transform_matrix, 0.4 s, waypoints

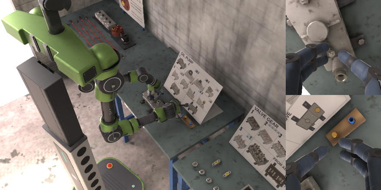R 508 -304 958, 45 -9 -89, -72 -63 -30, 19, tips 0 -19 146, 12 17 147, -12 17 147. L 516 -79 928, 0 0 -100, 73 -68 0, 15, tips 0 16 145, 12 -15 147, -12 -15 146. Base. Camera -474 -1051 2517, 45 49 -75, 68 -73 -8
right matrix: 0.535 -0.716 0.448 0.508 -0.771 -0.630 -0.086 -0.304 0.344 -0.299 -0.890 0.958; gripper: 0.019; thumb: 0.000 -0.019 0.146; index: 0.012 0.017 0.147; middle: -0.012 0.017 0.147
left matrix: 0.681 0.732 -0.002 0.516 0.732 -0.681 0.001 -0.079 -0.001 -0.002 -1.000 0.928; gripper: 0.015; thumb: 0.000 0.016 0.145; index: 0.012 -0.015 0.147; middle: -0.012 -0.015 0.146
base: 0.000 0.000 0.000

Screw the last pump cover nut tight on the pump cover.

right matrix: 0.535 -0.716 0.448 0.507 -0.772 -0.630 -0.086 -0.303 0.344 -0.300 -0.890 0.958; index: 0.012 0.018 0.147
left matrix: 0.680 0.733 0.000 0.515 0.733 -0.680 0.000 -0.080 0.000 -0.001 -1.000 0.928; gripper: 0.010; thumb: 0.000 0.012 0.145; index: 0.012 -0.010 0.147; middle: -0.012 -0.011 0.146
